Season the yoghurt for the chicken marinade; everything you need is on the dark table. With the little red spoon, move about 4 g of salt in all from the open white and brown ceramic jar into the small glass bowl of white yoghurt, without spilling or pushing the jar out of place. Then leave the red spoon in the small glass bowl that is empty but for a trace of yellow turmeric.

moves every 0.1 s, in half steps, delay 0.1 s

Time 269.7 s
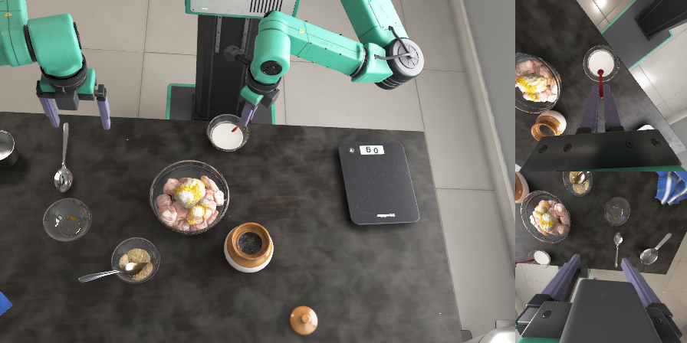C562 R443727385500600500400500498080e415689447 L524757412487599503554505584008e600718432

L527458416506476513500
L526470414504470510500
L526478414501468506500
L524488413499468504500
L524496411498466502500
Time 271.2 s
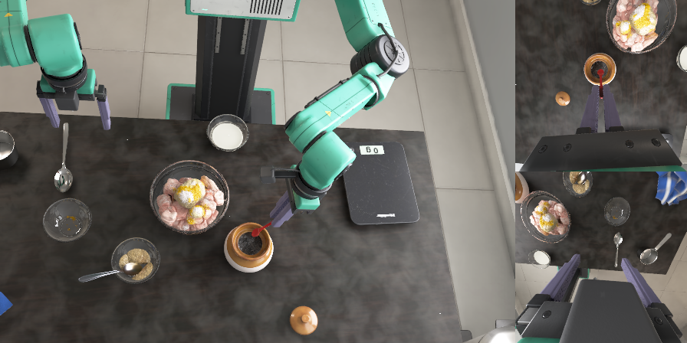C562 R443727385500600500400500498080e415689447 L537753352476597491485505599008e584710423

hold
hold
L498520500502498489500
L494540499507496479500
L490548500508498472500
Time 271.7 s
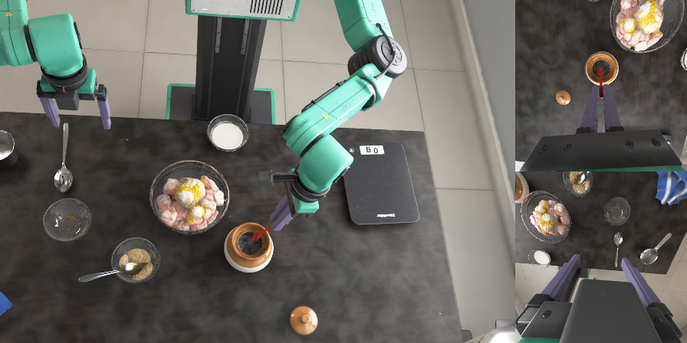C562 R443726385500600500400500498080e415689447 L537755351479597492484505599008e582711422

L488548500506500473500
L488548498504500475500
L488546498503500479500
L492538499
L494526501498500500500
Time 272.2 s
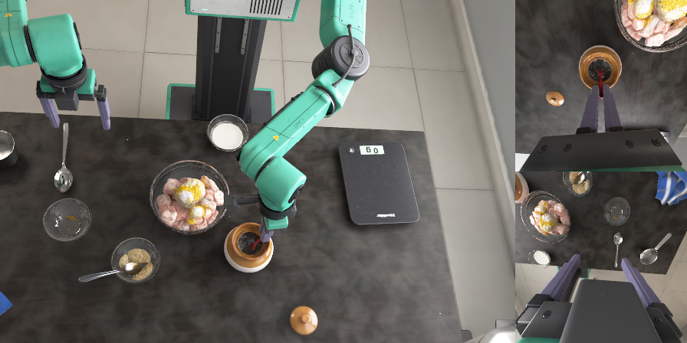C562 R443727385500600500400500498080e415689447 L534769350502600498484503599008e563710420

L500514502497504509500
L503504504496510515500
L503502504497512517500
L502502502497512517500e533504501
L500504500498516523500
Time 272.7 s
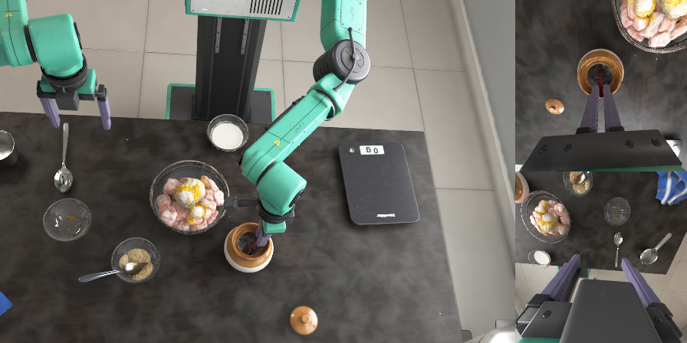C562 R443727385500600501400500498080e415689447 L533773350495600496489504599008e567713421

L498506500496520527500
L496508501496522527500
L494506499498522523500
L494504501501514516500
L494502503500506510500
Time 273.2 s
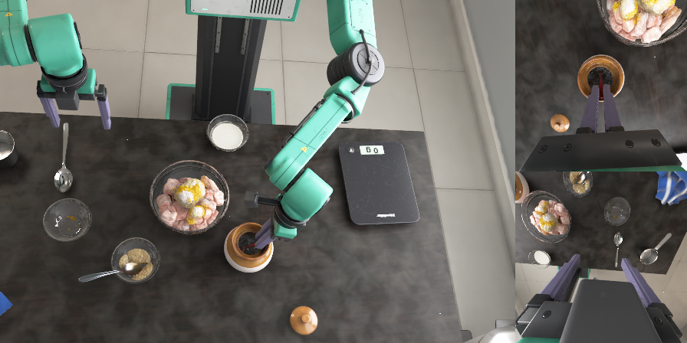C562 R443726385500600500400500498080e415689447 L532775349473596496506505600008e573715421

L499498504500500510500
L503498504501500516500
L505496503499500518500
L505496503499500520500
L503496504499500520500
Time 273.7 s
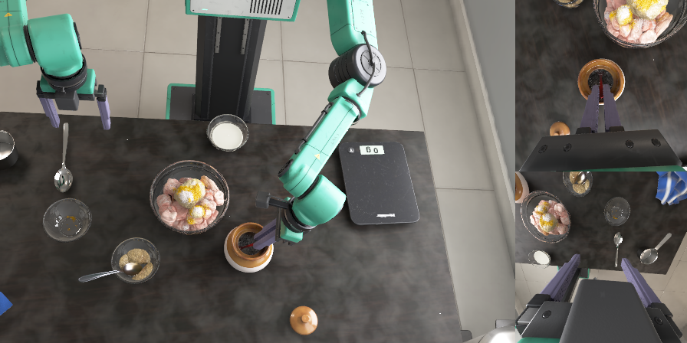C562 R443727385500600501400500498080e415689447 L531775349461592497508506600008e576717422

L503498504501500518500
L501498504501500518500
L501496504499500518500
L503494504499500516500
L505494503501500516500
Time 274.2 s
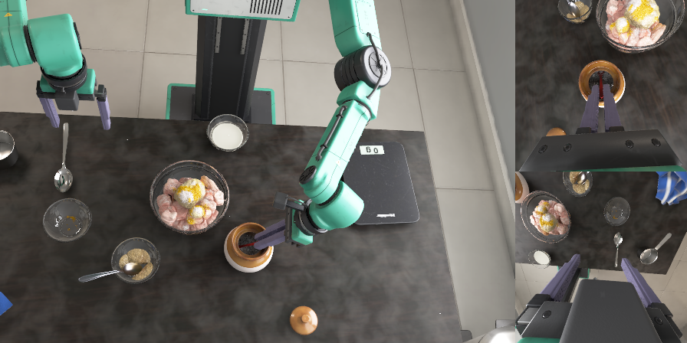C562 R443727385500600501400500498080e415689447 L531775349445584498507507600008e579719424

L507490505
L509486505
L513486504500498502500
L513486506501496504500
L515488506499496504500
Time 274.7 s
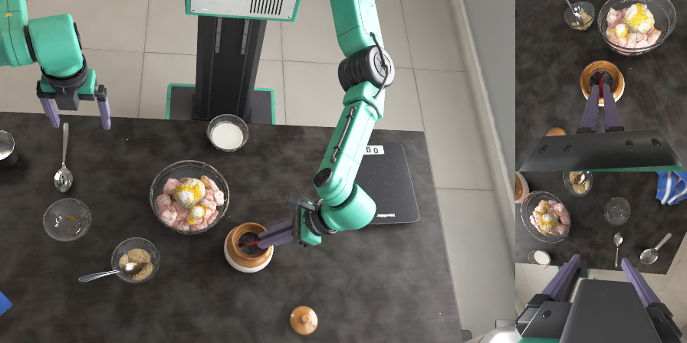C562 R443727385500600501400500498080e415689447 L533772348439579498506507600008e581719424

L515490506499494506500
L515492506500492510500
L517494507500492512500
L517496507498492514500
L517496507499492518500
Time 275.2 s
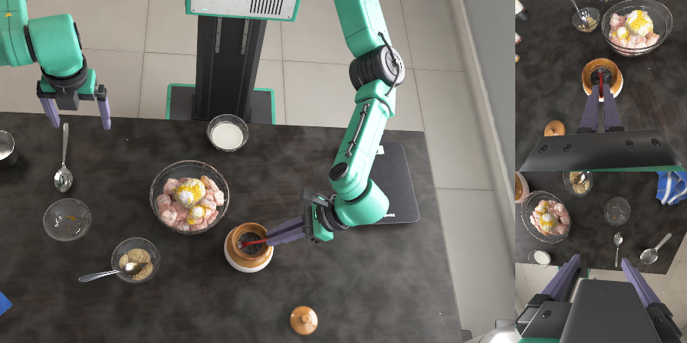C562 R443727385500600501400500498080e415689447 L537770349434575494499508600008e588722427

L520494509498490525500e530514521
L520492511495488533500
L516488511494488537500
L512488512494488537500
L510488511494488537500
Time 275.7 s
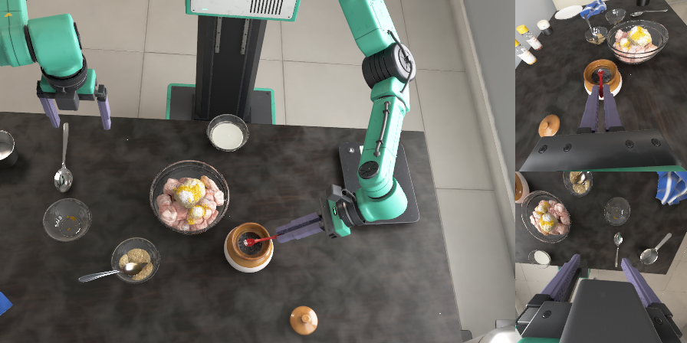C562 R443727385500600501400500498080e415689447 L542769351418555484487509599008e597728435

L508492509492490538500
L505496507490492538500
L503500508490494536500
L501502506494496523500
hold
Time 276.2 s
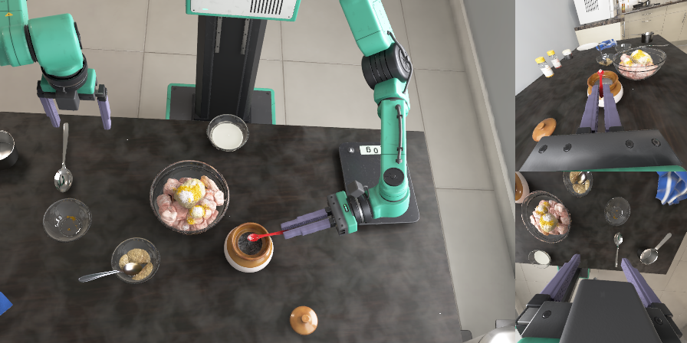C562 R443727385500600501400500498080e415689447 L544768353406521473474509596008e598737441

hold
hold
hold
L501498506500502500500
L500498512500504502500
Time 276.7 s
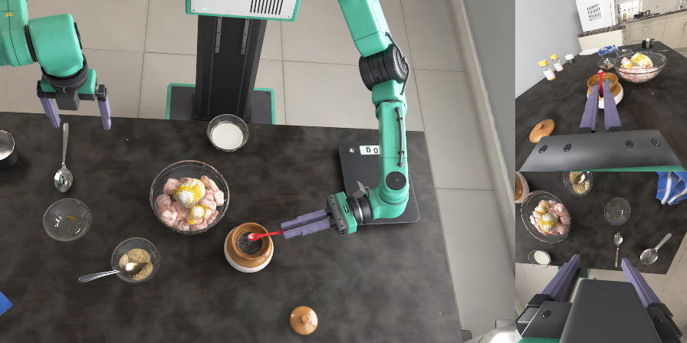C562 R443727385500600501400500498080e415689447 L544768353406520473474509596008e598737441

L499498516500508502500
L498500523499510504500
L494500527499510506500
L495500531499512506500
L494498537499516504500
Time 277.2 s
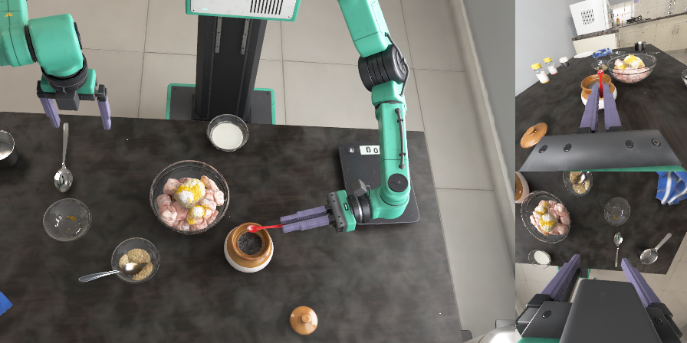C562 R443727385500600501400500498080e415689447 L543769357404517479480508598008e597737441

L493500544499518504500
L492500548498518502500
L491498552500520500500
L489498555500522500500
L489500555500522500500
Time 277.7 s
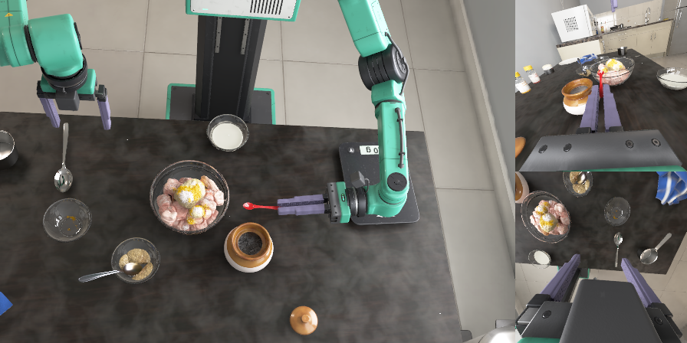C562 R443727385500600501400500498080e415689447 L541769368401514494496509600008e598738443

L489502553500522500500
L489502553500522500500e502498500
L489504555500522500500e504498501
L489508555500522500500
L487510553500522498500
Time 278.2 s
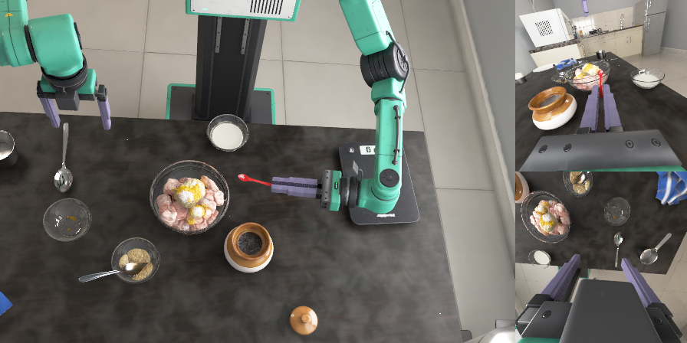C562 R443727385500600501400500498080e415689447 L538770382402514514515509598008e600739445

L486510551500522498500
L486512551499520496500
L487512553499520496500
L487512553497520494500
L486514551497520492500
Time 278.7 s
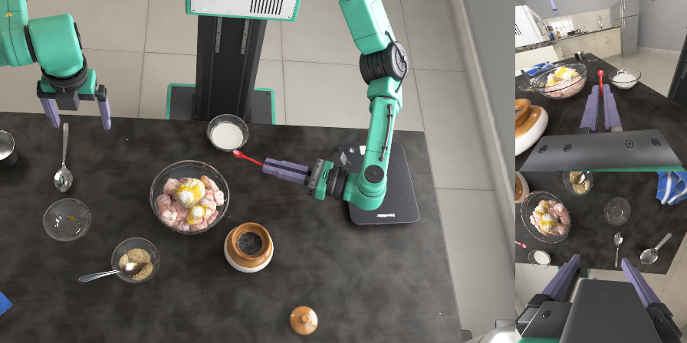C562 R443727385500600501400500498080e415689447 L534773396407517533534508594008e600741447

L486512551494518489500
L488510551491514483500
L491504544488508476500
L496500535485502470500
L498494523483500468500
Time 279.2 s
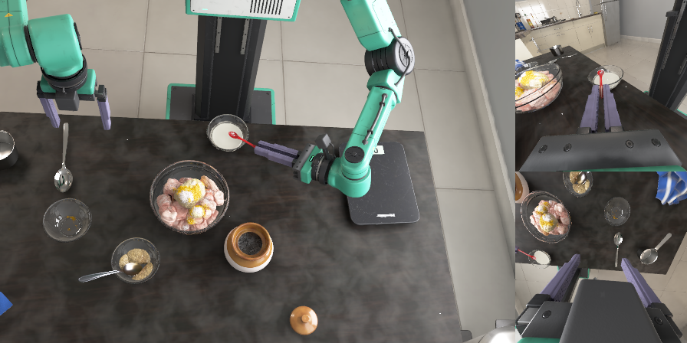C562 R443727385500600501400500498080e415689447 L531776409416532543548509587008e605740452

L498492511483500470500
L497490505483500468500
L496490503483500468500
L497488505483500468500
L495486505483500468500
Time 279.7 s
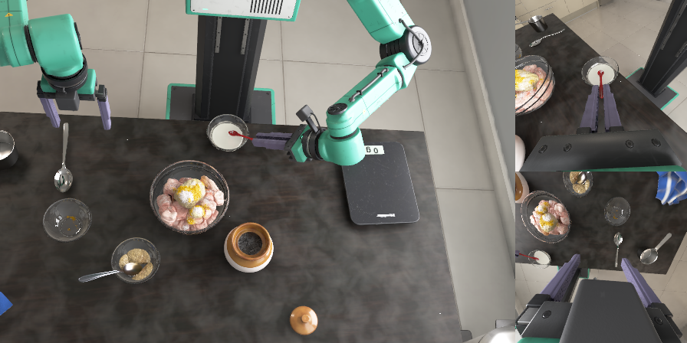C562 R443727385500600501400500498080e415689447 L530775412430562535551508586008e611735454

L493486507483500468500
L491484508483500468500
L489482508485500468500
L487482508485500468500
L487484508483500468500
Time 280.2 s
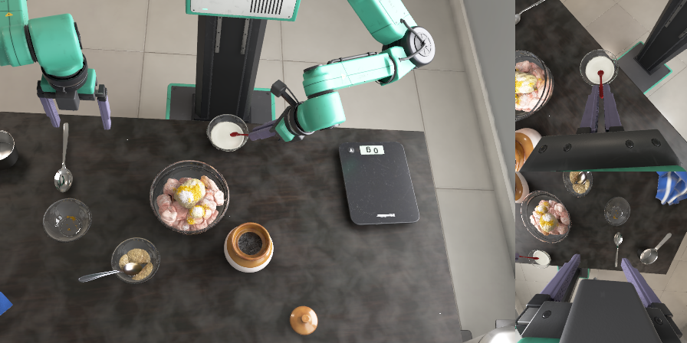C562 R443727385500600501400500498080e415689447 L528771413452585523553506585008e611731450

L487484508483500468500
L486486511483500468500
L486486511483500470500
L487488508485500474500
L491492508491500481500
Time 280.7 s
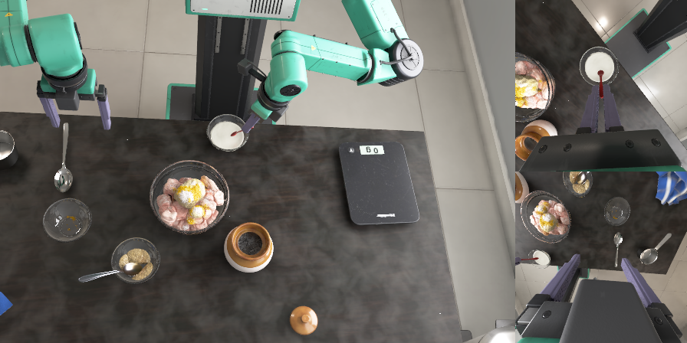C562 R443727385500600501400500498080e415689447 L524767415479598508554505584008e602731440

L497496505494500491500
hold
hold
L504490501505500507500
L508480499509500515500
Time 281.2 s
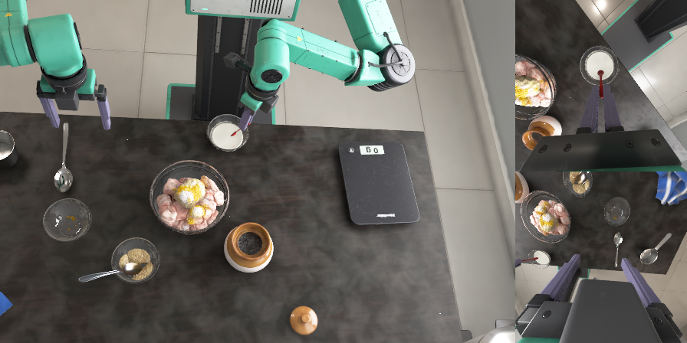C562 R443727385500600501400500498080e415689447 L523766416488599503555504584008e597730436

L512472488512500520500e531486515
L516466477515498526500
L517466459515496530500
L517472446515492532500
L516476438513486528500
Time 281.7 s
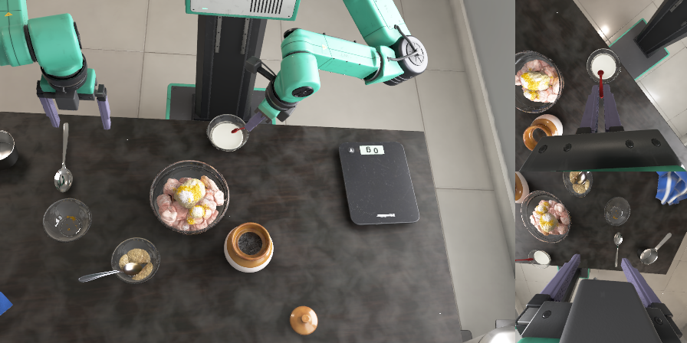C562 R443727385500600500400500498080e415689447 L526759410468594514552505585008e604727440

L516478437511482527500
L518480436508480525500
L518482436506476521500
L517492430505472517500
L513502423503470516500
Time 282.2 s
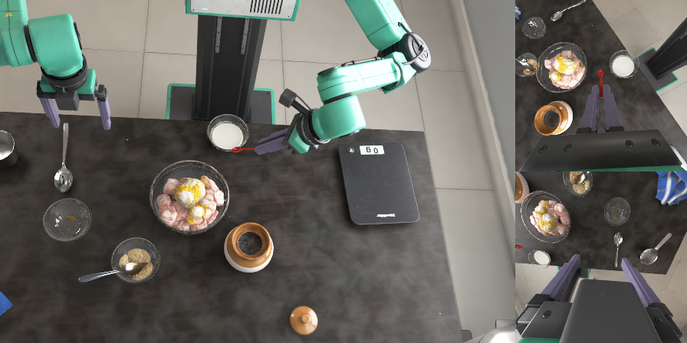C562 R443727385500600500400500498080e415689447 L530753393444581516536507593008e606727441

L511506419500468514500
L511504419500466510500
L509502421499466508500
L507502422497468507500
L503502422498468502500
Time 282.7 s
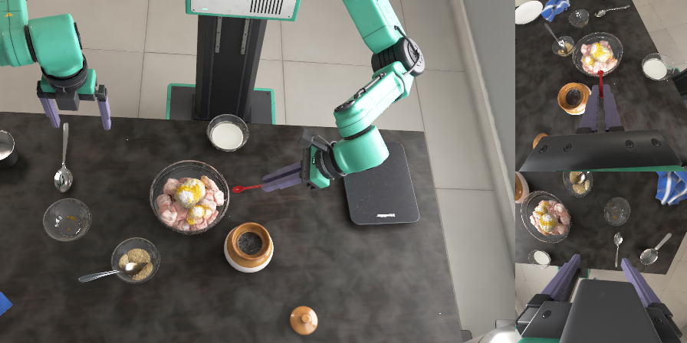C562 R443727385500600500400500498080e415689447 L533754371432574500507507600008e602728438

L502502425498468500500
L499510435498472498500
L500520449498478498500
L499524472498486500500
L500526488498492500500
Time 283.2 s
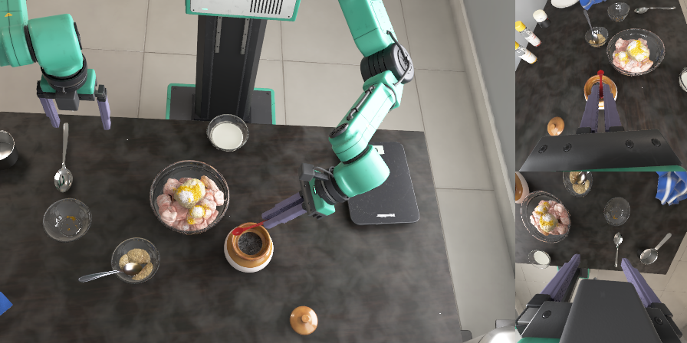C562 R443727385500600500400500498080e415689447 L533757352434573482482507598008e595727433

L502522498
L500518502
L501516504
L503512504500498498500
L511488506504500485500
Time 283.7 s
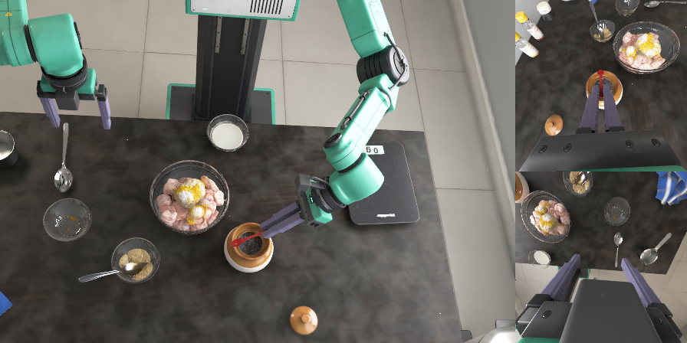C562 R443727385500600500400500498080e415689447 L533764350434572479478508597008e594730434

L517466507508500472500
L515462506509500468500
L509472507509500468500
L507480505509500468500
L507484503509500468500
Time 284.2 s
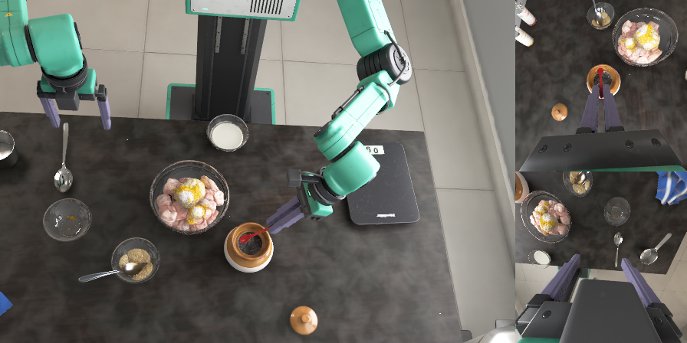C562 R443727385500600501400500498080e415689447 L536758351451586484479507598008e592723429

L505486503509500468500
L503486504509500468500
L503488504506500475500
L503492504503500481500
hold
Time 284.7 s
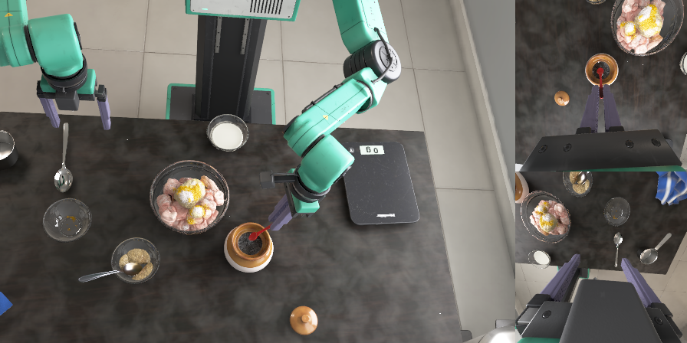C562 R443727385500600501400500498080e415689447 L537754351477597491481505598008e582714423

L503498504502500498500
L502498502
hold
hold
hold
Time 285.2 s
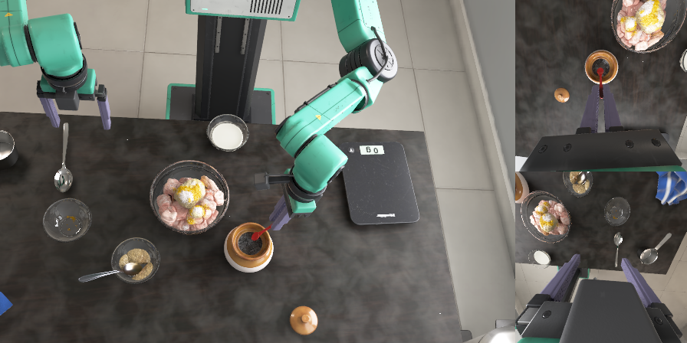C562 R443727385500600501400500498080e415689448 L537754351482598492481504598008e580713422

L496518503503498491500
L490540500505498483500
L488550498505498479500
L488550498503498481500
L490550500503500483500
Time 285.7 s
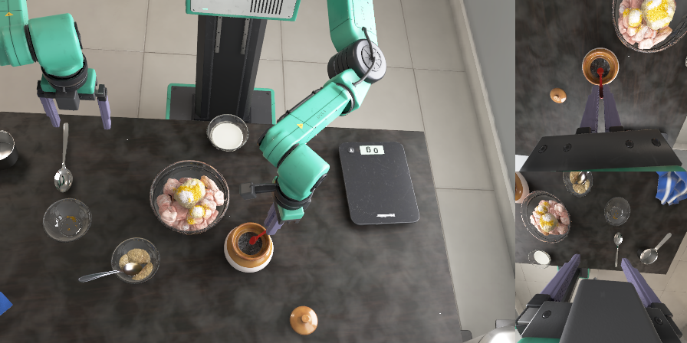C562 R443727385500600500400500498080e415689447 L535761351491600495481503598008e572712421

L492548499502500488500
L494538501
L496528501498500502500
L498518502495502517500e539518502
L498510502491504530500
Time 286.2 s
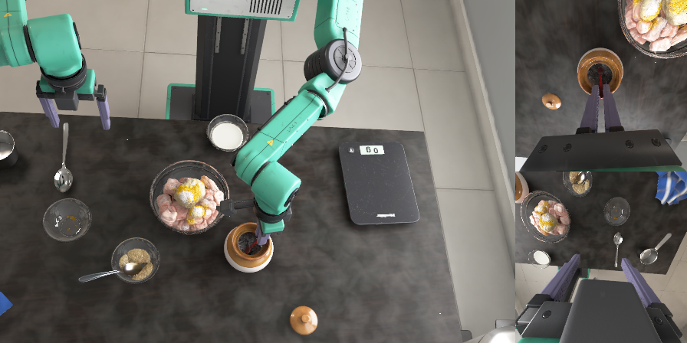C562 R443727385500600500400500498080e415689447 L532773350500600497480503598008e562714421

L500510502491506534500
L496508501495504529500
L492504501497502517500
L492500501497502509500
L498498502498500511500
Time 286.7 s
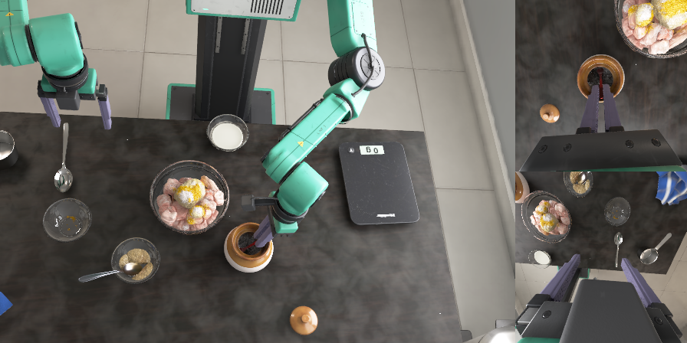C562 R443727385500600500400500498080e415689447 L531775350477597492483504598008e576720423

L505498503496500515500
L507496503495500519500
L505496503495500519500
L503496504495500519500
L500498502495500519500
